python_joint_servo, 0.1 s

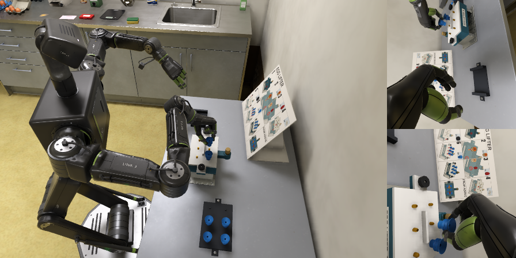R joints 82 21 -82 109 38 -96 43, 507 -43 165, 24 -43 -87, 87 49 0, 11, tips 15 29 124, 15 64 125, 7 44 63, -10 42 56, -22 42 51. L joints 55 92 -51 124 96 -46 -49, 430 329 200, 50 18 -85, -34 94 0, 39, tips 16 -20 124, 23 -73 125, 7 -74 125, -10 -40 66, -21 -39 59. Torso joints 451. Base. Camera 333 -746 938, 11 71 -70, 99 -14 1
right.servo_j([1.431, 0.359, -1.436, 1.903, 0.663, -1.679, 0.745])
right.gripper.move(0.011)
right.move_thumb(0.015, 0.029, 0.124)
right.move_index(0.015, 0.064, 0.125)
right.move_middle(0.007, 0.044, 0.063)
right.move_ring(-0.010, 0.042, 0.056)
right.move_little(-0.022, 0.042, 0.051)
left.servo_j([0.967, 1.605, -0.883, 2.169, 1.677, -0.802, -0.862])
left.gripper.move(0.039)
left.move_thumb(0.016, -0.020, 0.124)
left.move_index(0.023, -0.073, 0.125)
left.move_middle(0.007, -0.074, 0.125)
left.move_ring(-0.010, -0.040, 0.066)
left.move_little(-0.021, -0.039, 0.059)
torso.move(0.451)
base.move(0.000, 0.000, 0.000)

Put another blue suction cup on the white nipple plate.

right.servo_j([1.416, 0.364, -1.438, 1.894, 0.660, -1.662, 0.744])
right.gripper.move(0.000)
right.move_thumb(0.017, 0.048, 0.118)
right.move_index(0.018, 0.045, 0.118)
right.move_middle(0.007, 0.045, 0.063)
right.move_ring(-0.011, 0.042, 0.056)
left.gripper.move(0.038)
left.move_thumb(0.016, -0.020, 0.125)
left.move_middle(0.006, -0.073, 0.125)
